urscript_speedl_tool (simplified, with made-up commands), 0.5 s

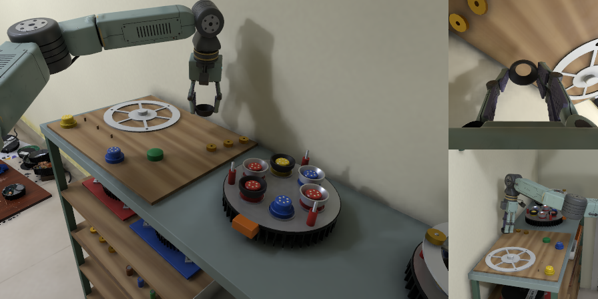R -33 350 845, 0 98 20, -100 0 1, 53. Base. Camera 433, 3 50 86, 100 -7 0

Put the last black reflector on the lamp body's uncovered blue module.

speedl(in_tool([0.179, -0.080, -0.099, -0.10, 0.00, -0.50]), a=5)
rq_move(152)
set_base([0.000, 0.000, 0.000])
